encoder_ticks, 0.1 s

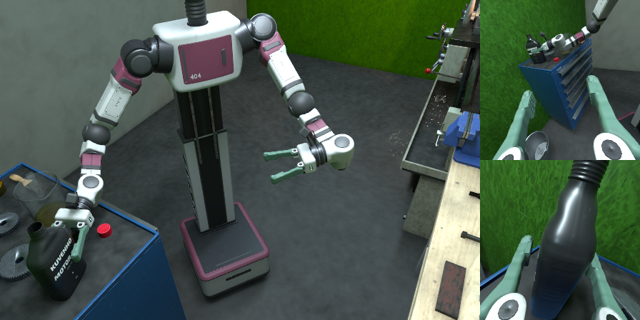R joints 0 43 72 -68 -19 -65, 507 -560 1068, 86 -50 -10, -50 -87 0, 88. L joints 44 13 35 -88 103 76, 487 44 1095, -26 -95 -17, -97 26 0, 88. Torso joints 888. Camera 1186 -319 1789, -72 27 -64, 40 92 -5
2044,2532,2866,1276,1834,1306,88,2554,2201,2448,1044,3218,2915,88,888

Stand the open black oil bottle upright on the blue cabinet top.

2018,2528,2924,1342,1805,1233,88,2552,2202,2452,1045,3218,2916,88,888
